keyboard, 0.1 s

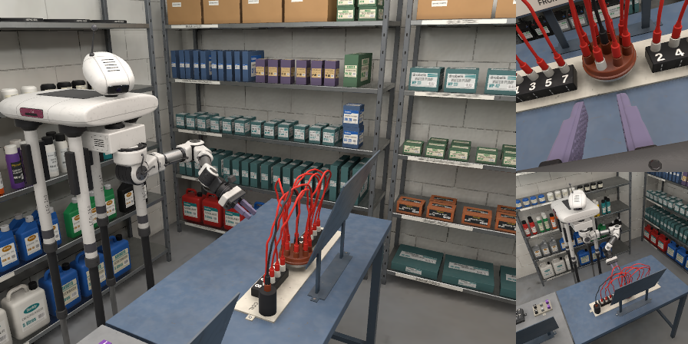R -35 669 1519, 75 54 -39, -47 1 -88, 32. Base. Camera 835, 0 31 95, 100 1 0

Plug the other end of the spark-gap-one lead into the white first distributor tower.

esc
